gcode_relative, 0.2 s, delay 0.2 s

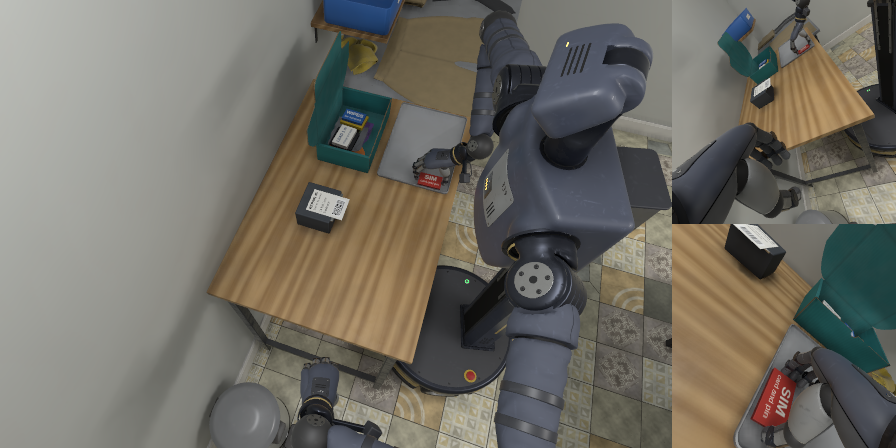R 179 -313 19, 1 -1 -100, 98 -20 1, 71, tips 15 2 124, 21 88 125, 4 89 125, -13 83 122, -27 84 109. L 427 383 215, 1 0 -100, -3 100 0, 38, tips 15 -20 125, 21 -73 125, 4 -73 126, -13 -73 121, -28 -76 109. Base. Camera 386 500 1217, 6 -46 -89, -99 -11 -1

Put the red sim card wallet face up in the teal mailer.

T1 G91 G1 X0.8 Y-0.1 Z11.7 A0.0 B0.0 C0.0 S56.2
T2 G91 G1 X0.0 Y0.0 Z0.0 A0.0 B0.0 C0.0 S38.2
